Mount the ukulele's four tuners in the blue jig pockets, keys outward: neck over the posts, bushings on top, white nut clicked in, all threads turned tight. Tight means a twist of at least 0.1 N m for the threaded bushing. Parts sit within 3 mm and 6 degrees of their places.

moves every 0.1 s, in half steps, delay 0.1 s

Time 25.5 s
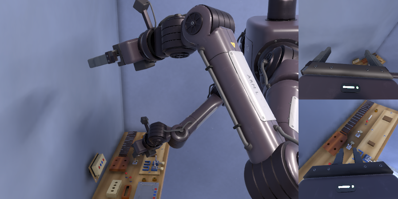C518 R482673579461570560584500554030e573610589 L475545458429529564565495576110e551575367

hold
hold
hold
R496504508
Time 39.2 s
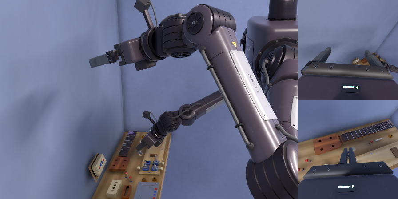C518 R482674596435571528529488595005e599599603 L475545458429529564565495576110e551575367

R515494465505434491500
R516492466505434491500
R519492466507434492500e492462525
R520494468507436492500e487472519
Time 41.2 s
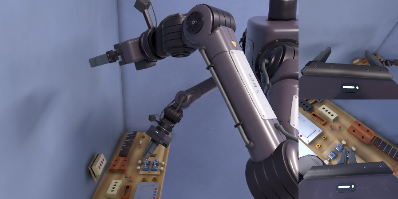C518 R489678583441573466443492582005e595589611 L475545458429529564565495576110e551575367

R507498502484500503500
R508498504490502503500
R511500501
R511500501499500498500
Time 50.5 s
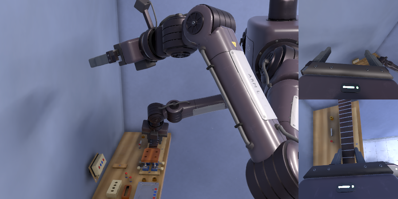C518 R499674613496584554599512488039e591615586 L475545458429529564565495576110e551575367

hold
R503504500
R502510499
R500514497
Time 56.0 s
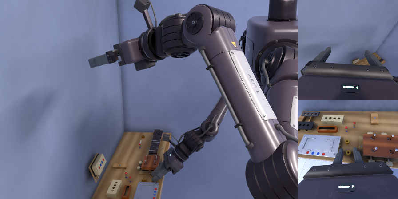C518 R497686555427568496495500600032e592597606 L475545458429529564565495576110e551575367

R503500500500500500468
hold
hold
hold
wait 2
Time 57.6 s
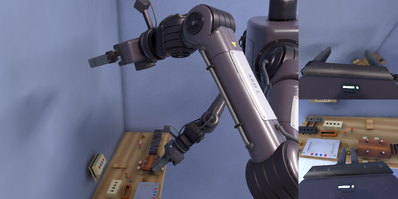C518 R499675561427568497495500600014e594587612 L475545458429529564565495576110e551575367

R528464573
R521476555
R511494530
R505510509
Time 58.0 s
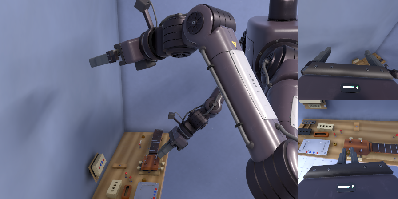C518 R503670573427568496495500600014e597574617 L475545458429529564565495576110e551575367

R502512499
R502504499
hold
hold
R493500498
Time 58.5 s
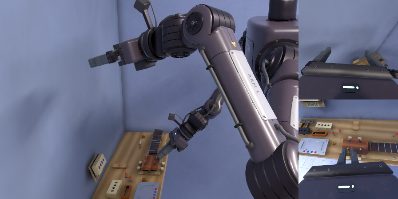C518 R503672573427568496495500600014e597576617 L475545458429529564565495576110e551575367

R481500495
R476502496
R480502498
R489502499500498500500
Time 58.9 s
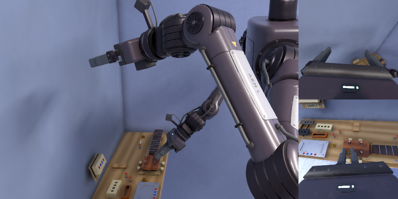C518 R499673572427568496495500600014e596579616 L475545458429529564565495576110e551575367

R494504499
R499506498
R502504499
R503506500
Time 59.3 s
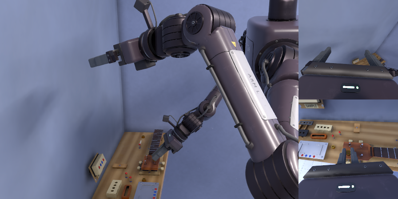C518 R498674572427568496494500600014e595580615 L475545458429529564565495576110e551575367

R503508500
hold
hold
hold
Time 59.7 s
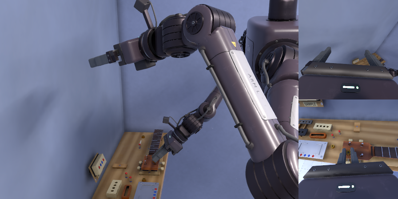C518 R498675572427568496494500600014e595580615 L475545458429529564565495576110e551575367

R502502499
R502508499
R502508499
R503506500500500500511
hold
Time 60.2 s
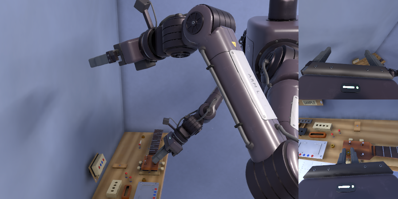C518 R498677572427568496494500600014e595582614 L475545458429529564565495576110e551575367

hold
hold
hold
hold
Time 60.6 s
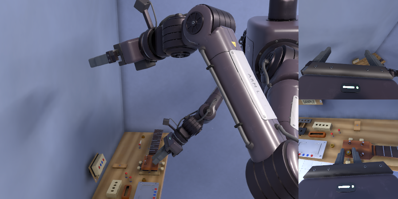C518 R498677572427568496494500600025e595582614 L475545458429529564565495576110e551575367

R502498499
R502490499
R500480497
R495474484500496500500
R490476462500490500504
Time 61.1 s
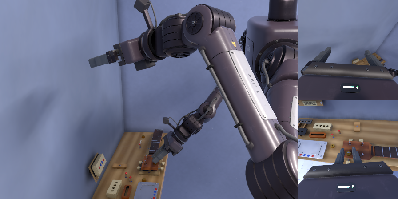C518 R498674572427568496494500600025e595580615 L475545458429529564565495576110e551575367

R481488438500482503500
R475500422500478503505
R481516435500482503500
R488526460500488503500
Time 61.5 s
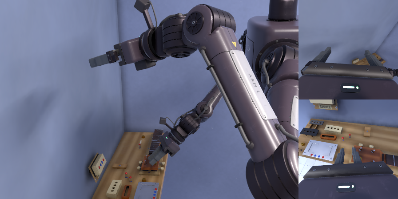C518 R493673558427567486481500598030e592587612 L475545458429529564565495576110e551575367

R496528483
R501522494
hold
hold
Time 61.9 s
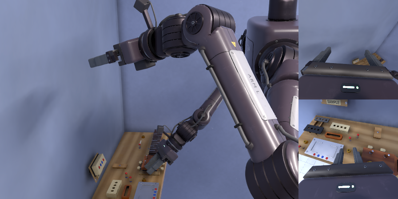C518 R492679555427567483478500597030e590591610 L475545458429529564565495576110e551575367

hold
R496510498
R487520497
R483526495
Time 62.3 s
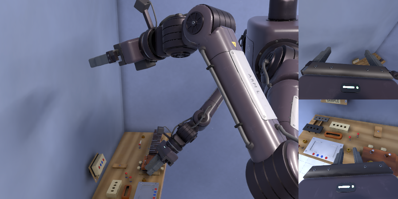C518 R491680554427567483478500597030e590593609 L475545458429529564565495576110e551575367

R482526497
R486522499
R492514499
R497506497
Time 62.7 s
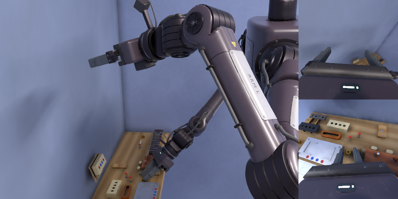C518 R487686554427567483478500597030e587597606 L475545458429529564565495576110e551575367

hold
hold
R502500499500500500471
hold
hold
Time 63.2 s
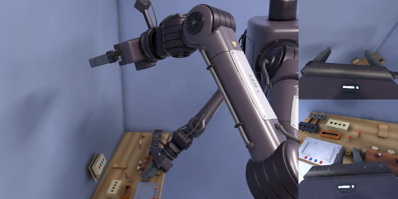C518 R487686554427566483478500597029e587597605 L475545458429529564565495576110e551575367

hold
hold
hold
hold
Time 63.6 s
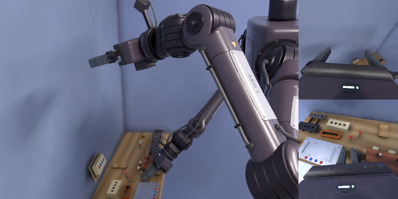C518 R487686553427567483478500597013e587597605 L475545458429529564565495576110e551575367

hold
R501486502
R503472503
R507458515
R512452531
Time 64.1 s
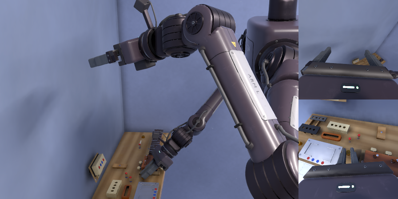C518 R487681555427567483478500597013e588594608 L475545458429529564565495576110e551575367

R521450560
R528454583
R529466580
R520476563
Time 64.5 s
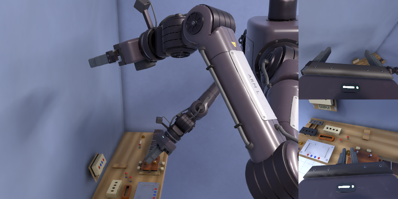C518 R492671570427567483478500597013e593579616 L475545458429529564565495576110e551575367

R511494535
R504512512
hold
hold
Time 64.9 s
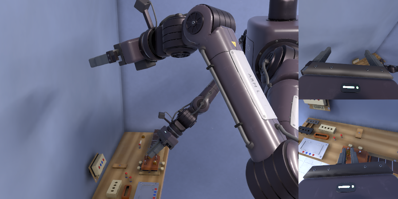C518 R493672575427566483478500597013e594577616 L475545458429529564565495576110e551575367

R503500500
hold
hold
hold
hold
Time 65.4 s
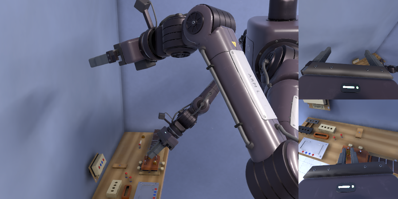C518 R493672575427567483478500597013e594577616 L475545458429529564565495576110e551575367

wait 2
R492498496
R481500492
R477502493
R479502494
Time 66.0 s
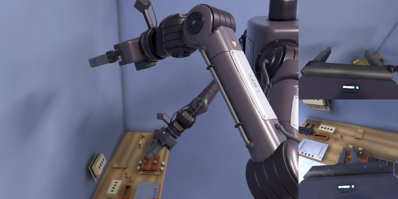C518 R491673574427567483478500597013e593580615 L475545458429529564565495576110e551575367

R487502497
R495502497
R499502498
R503504500
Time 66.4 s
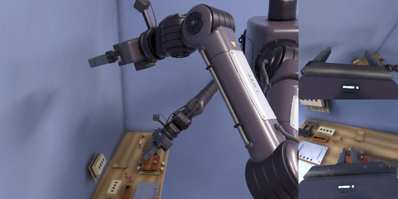C518 R488673573427567483478500597013e592581615 L475545458429529564565495576110e551575367

R503506500
R502508499
hold
hold
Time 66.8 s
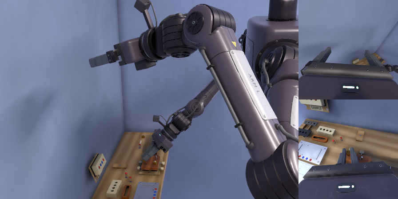C518 R488674573427566483478500597013e592582614 L475545458429529564565495576110e551575367

hold
R502498499
R504492499
R513488503
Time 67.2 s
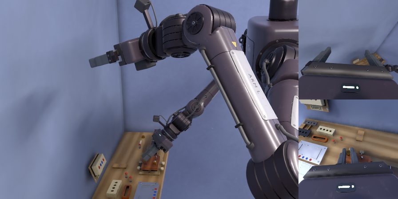C518 R488674573427567483478500597013e592582615 L475545458429529564565495576110e551575367

R525488505
R528490506500500500500
R524494504
R514498501
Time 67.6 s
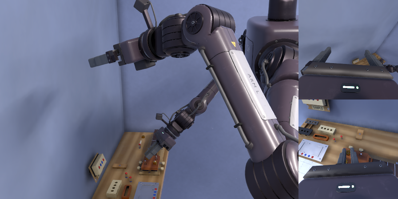C518 R492672574427567483478500597013e594577616 L475545458429529564565495576110e551575367

hold
hold
hold
R495498497
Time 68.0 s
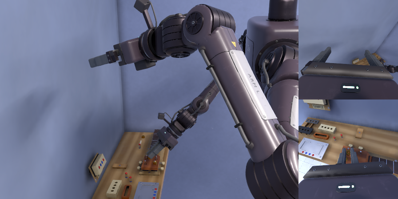C518 R493672574427567483478500597013e594577616 L475545458429529564565495576110e551575367

R486500496
R481502495
R482502494
R487502497
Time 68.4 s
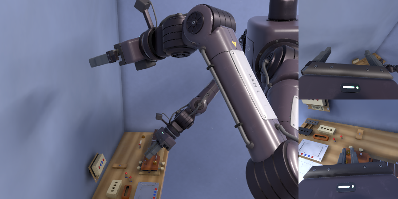C518 R490673573427567483478500597013e592580615 L475545458429529564565495576110e551575367

R493502498
R499504498
R503504500
R503506500
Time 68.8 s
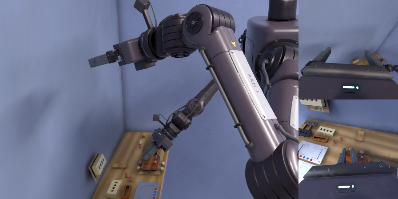C518 R488674573427567483478500597013e592581615 L475545458429529564565495576110e551575367

R502508499
hold
hold
hold
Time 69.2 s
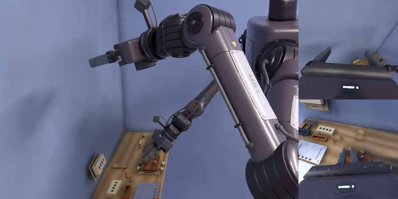C518 R488675573427567483478500597013e592582614 L475545458429529564565495576110e551575367

R503502500
R503506500
R502508499
R503508500500502500512
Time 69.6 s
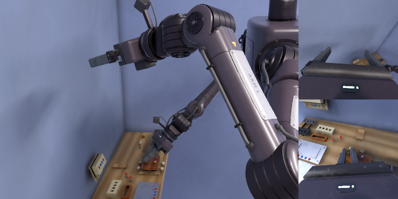C518 R488676573427567483478500597013e591583614 L475545458429529564565495576110e551575367

R503504500
hold
hold
hold
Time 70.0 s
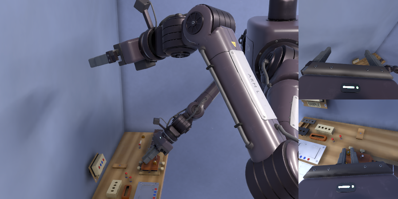C518 R488677573427567484479500598021e591584614 L475545458429529564565495576110e551575367

hold
hold
R502488499
R502476496
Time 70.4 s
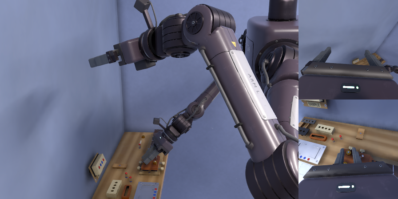C518 R488676573427567484479500598025e592583614 L475545458429529564565495576110e551575367

R501474479
R501478453
R501486422
R501494399500500503503
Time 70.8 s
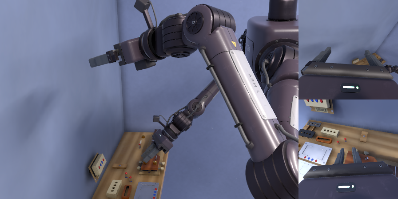C518 R488672564427567484478500598025e591584613 L475545458429529564565495576110e551575367

R502498388
R503500387
R502498385
R502498385500498503500
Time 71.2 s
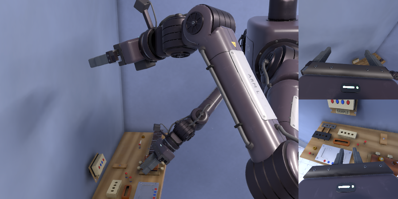C518 R488672539427566484479500598028e587598605 L475545458429529564565495576110e551575367

R502498388
R501500391
R501500391
R502504398500500503500
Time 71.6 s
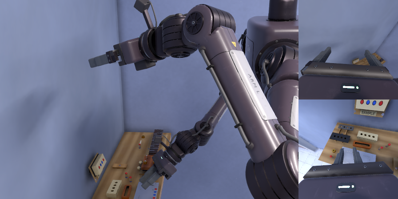C518 R488672514426565483478500598028e581610591 L475545458429529564565495576110e551575367

R502514423
R502526455
R502528480
R503524495
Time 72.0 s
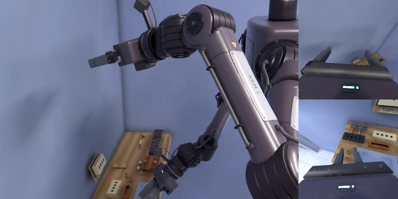C518 R487677502425564483478500598028e577616581 L475545457429529564565495576110e551575367

hold
R503504503
hold
hold
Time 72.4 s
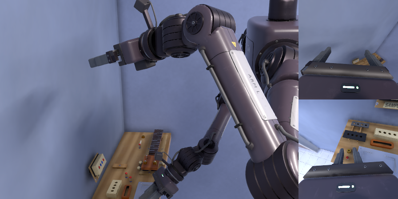C518 R488679502425564483478500598028e577617581 L475545458429529564565495576110e551575367

hold
hold
hold
R503498503
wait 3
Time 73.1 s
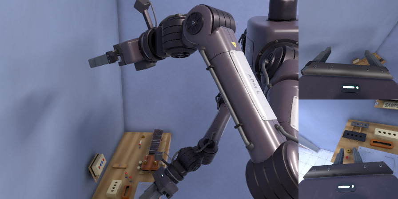C518 R488679502425564483478500598028e577616581 L475545458429529564565495576110e551575367

R497508500
R492518499
R486524499
R485526497
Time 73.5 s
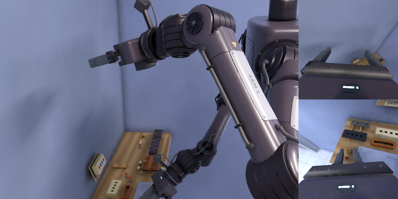C518 R486682502425564483478500598028e576617579 L475545458429529564565495576110e551575367

R487522497
R493514498
R498506501
hold
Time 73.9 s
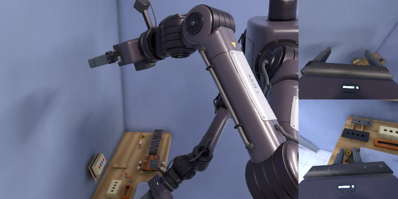C518 R483686501425564483478500598028e575618577 L475545458429529564565495576110e551575367

hold
R503498500500500500472
hold
hold
hold
